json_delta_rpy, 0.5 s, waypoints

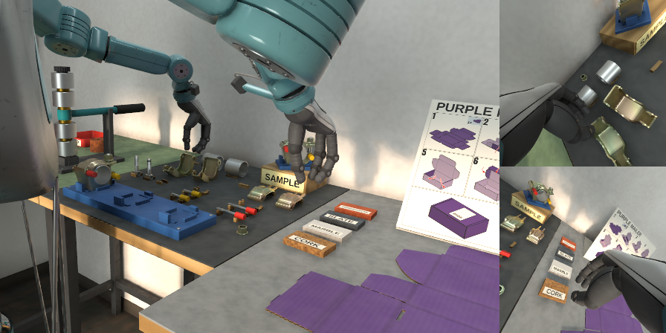R 518 -179 145, 0 1 -100, 100 0 0, 17, tips 15 31 124, 21 63 125, 4 63 125. L 579 364 76, -29 -8 -95, -92 -24 30, 22, tips 16 -29 124, 23 -67 125, 6 -66 125. Base. Camera 30 -683 335, 57 78 -25, 82 -57 6

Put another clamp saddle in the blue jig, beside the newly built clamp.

{"right": {"grip": 0.18, "thumb": {"thumb_x": 0.1, "thumb_y": -0.2, "thumb_z": 0.0}, "index": {"index_x": 0.0, "index_y": 0.8, "index_z": -0.3}, "middle": {"middle_x": 0.0, "middle_y": -0.1, "middle_z": 0.0}}, "left": {"position": {"x": -5.8, "y": -0.7, "z": -17.5}, "rotation": {"roll": 0.4, "pitch": 0.0, "yaw": 0.1}, "grip": 0.28, "thumb": {"thumb_x": -1.0, "thumb_y": 3.0, "thumb_z": 1.0}, "index": {"index_x": 0.0, "index_y": -1.0, "index_z": 1.0}, "middle": {"middle_x": 0.0, "middle_y": -2.0, "middle_z": 1.0}}, "base": {"forward": -0.2, "left": 0.0, "turn_left": 0.0}}
